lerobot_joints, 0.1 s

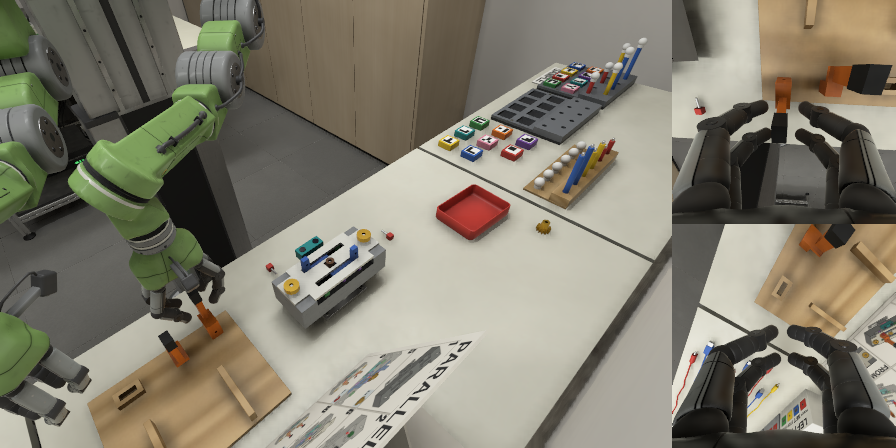R joints 21 -11 76 46 123 144 67, 487 -353 143, 0 0 -100, 82 58 0, 9, tips 18 -13 146, 18 11 145, -18 12 145, -18 -12 145. L joints -48 8 54 37 134 127 -86, 415 -162 76, -1 4 -100, 2 -100 -4, 33, tips 18 23 146, 18 -25 146, -18 -22 146, -18 22 146. Torso joints 738. Base. Camera 857 -203 582, -56 45 -69, 66 75 -6
{"right_j1.pos": 20.9, "right_j2.pos": -11.1, "right_j3.pos": 75.8, "right_j4.pos": 46.4, "right_j5.pos": 123.1, "right_j6.pos": 144.1, "right_j7.pos": 66.8, "right_grip.pos": 7, "right_thumb_x.pos": 18.4, "right_thumb_y.pos": -13.3, "right_thumb_z.pos": 145.7, "right_index_x.pos": 18.4, "right_index_y.pos": 11.4, "right_index_z.pos": 145.0, "right_middle_x.pos": -18.4, "right_middle_y.pos": 11.9, "right_middle_z.pos": 145.0, "right_ring_x.pos": -18.4, "right_ring_y.pos": -11.7, "right_ring_z.pos": 145.2, "left_j1.pos": -47.6, "left_j2.pos": 8.5, "left_j3.pos": 54.1, "left_j4.pos": 37.1, "left_j5.pos": 134.0, "left_j6.pos": 126.7, "left_j7.pos": -86.4, "left_grip.pos": 26, "left_thumb_x.pos": 18.4, "left_thumb_y.pos": 23.2, "left_thumb_z.pos": 146.0, "left_index_x.pos": 18.4, "left_index_y.pos": -25.5, "left_index_z.pos": 146.3, "left_middle_x.pos": -18.4, "left_middle_y.pos": -22.0, "left_middle_z.pos": 146.2, "left_ring_x.pos": -18.4, "left_ring_y.pos": 22.1, "left_ring_z.pos": 146.3, "t1.pos": 737.9, "forward.pos": 0.0, "left.pos": 0.0, "turn_left.pos": 0.0}

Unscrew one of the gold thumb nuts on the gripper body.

{"right_j1.pos": 20.9, "right_j2.pos": -11.1, "right_j3.pos": 75.8, "right_j4.pos": 46.4, "right_j5.pos": 123.1, "right_j6.pos": 144.1, "right_j7.pos": 66.8, "right_grip.pos": 13, "right_thumb_x.pos": 18.4, "right_thumb_y.pos": -15.9, "right_thumb_z.pos": 146.6, "right_index_x.pos": 18.4, "right_index_y.pos": 15.7, "right_index_z.pos": 146.3, "right_middle_x.pos": -18.4, "right_middle_y.pos": 15.9, "right_middle_z.pos": 146.2, "right_ring_x.pos": -18.4, "right_ring_y.pos": -15.7, "right_ring_z.pos": 146.5, "left_j1.pos": -47.6, "left_j2.pos": 8.5, "left_j3.pos": 54.1, "left_j4.pos": 37.1, "left_j5.pos": 134.0, "left_j6.pos": 126.8, "left_j7.pos": -86.4, "left_grip.pos": 26, "left_thumb_x.pos": 18.4, "left_thumb_y.pos": 23.5, "left_thumb_z.pos": 145.9, "left_index_x.pos": 18.4, "left_index_y.pos": -24.7, "left_index_z.pos": 146.5, "left_middle_x.pos": -18.4, "left_middle_y.pos": -24.0, "left_middle_z.pos": 146.1, "left_ring_x.pos": -18.4, "left_ring_y.pos": 24.0, "left_ring_z.pos": 146.1, "t1.pos": 737.9, "forward.pos": -0.1, "left.pos": -0.2, "turn_left.pos": 0.0}
